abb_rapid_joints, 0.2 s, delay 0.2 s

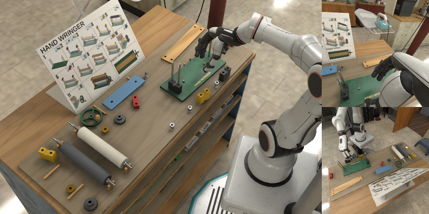R joints 58 -19 136 26 38 -24, 391 -293 161, 33 27 -90, 51 -86 -8, 66, tips 21 23 177, 33 110 178, 9 110 178, -14 57 94, -31 56 85. Torso joints 410. Camera 212 754 1172, 20 -59 -78, -94 -33 1
MoveAbsJ [57.7,-19.3,135.8,26.2,38.1,-24.0], vmax, fine, tool0;
g_MoveTo 66.0;
Set_thumb [21.4,22.9,176.7];
Set_index [33.5,110.0,178.3];
Set_middle [9.0,110.4,177.7];
Set_ring [-13.9,57.2,94.1];
Set_little [-30.6,55.8,84.7];
Set_torso [410.1];

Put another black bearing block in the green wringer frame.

MoveAbsJ [60.2,-20.5,139.4,14.5,31.4,0.9], vmax, fine, tool0;
g_MoveTo 65.6;
Set_thumb [21.4,22.6,176.7];
Set_index [33.6,109.1,178.3];
Set_middle [9.0,110.5,177.7];
Set_ring [-13.9,57.2,94.2];
Set_little [-30.1,55.9,84.0];
